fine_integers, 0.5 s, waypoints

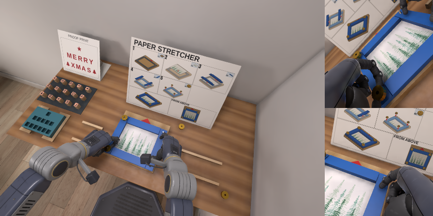R 407 -59 846, 1 43 -90, 100 -3 0, 48, tips 17 3 124, 15 89 124, 6 43 74, -10 40 66, -22 39 59. L 337 128 835, 0 0 -100, -97 25 0, 7, tips 8 -31 107, 26 -62 108, 7 -45 70, -10 -41 62, -22 -40 56. Base. Camera 261 -104 1470, 45 12 -88, 33 -94 4
40658,-5927,84638,-20030,-19478,-4497,4825,1678,320,12392,1526,8943,12423,642,4345,7445,-979,4006,6619,-2161,3900,5942,33744,12836,83455,19260,-24807,8,719,835,-3124,10693,2647,-6200,10806,662,-4485,6951,-1005,-4133,6175,-2176,-4048,5598,0,0,0

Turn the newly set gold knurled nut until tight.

40373,-5912,83789,-20023,-19521,-4356,4688,1375,415,12392,1384,8866,12407,644,4347,7455,-989,3992,6631,-2158,3880,5984,33764,12921,83392,19246,-24803,-4,1239,908,-2730,10650,2547,-6672,10777,664,-4486,6873,-1012,-4121,6195,-2099,-4056,5531,22,-5,-2
